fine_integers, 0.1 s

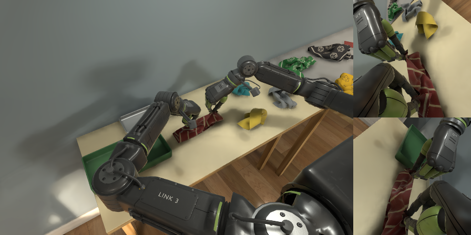R 522 -42 883, 13 0 -99, 17 99 2, 0, tips 15 39 123, 17 55 124, 7 44 66, -10 42 59, -22 40 54. L 516 80 874, 13 1 -99, -18 98 -2, 0, tips 15 -39 123, 16 -55 124, 6 -44 66, -10 -42 59, -22 -41 54. Base. Camera 53 390 1515, 59 -32 -74, -50 -87 -2
52182,-4152,88322,2604,30005,135,0,1488,3940,12324,1668,5470,12390,690,4376,6614,-1002,4197,5893,-2176,4041,5375,51560,8044,87405,-2674,29993,-86,0,1526,-3937,12297,1639,-5503,12375,629,-4363,6627,-984,-4152,5906,-2173,-4058,5359,0,0,0

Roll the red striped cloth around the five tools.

52273,-4165,88308,2611,30001,134,7,1554,4088,12251,1634,5329,12354,687,4378,6628,-1012,4204,5865,-2121,4055,5343,51653,8040,87387,-2676,29990,-88,0,1529,-3993,12284,1599,-5455,12357,623,-4368,6647,-994,-4159,5862,-2122,-4071,5325,-4,6,1
